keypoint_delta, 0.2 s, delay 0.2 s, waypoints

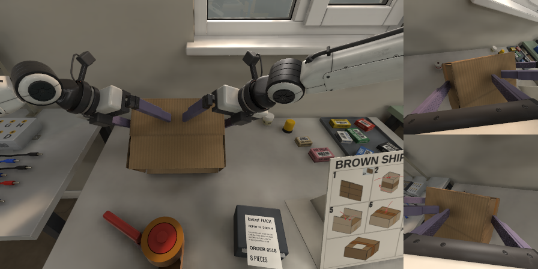R 16 341 426, -52 71 47, 86 43 29, 127. L -154 339 421, 50 72 49, 87 -42 -26, 125. Base. Head 0 43. Camera 575, 0 68 73, 100 0 0

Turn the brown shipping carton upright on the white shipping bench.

R495502551502515465493534424 L503504550499513465510532427 B500500500
